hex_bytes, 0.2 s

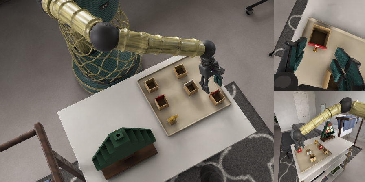R 294 1398 652, 22 90 -37, -85 0 -52, 66. Base. Camera 1491, -6 91 41, 100 6 0

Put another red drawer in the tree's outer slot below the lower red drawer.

7EB7BA8348008008006A3800800800
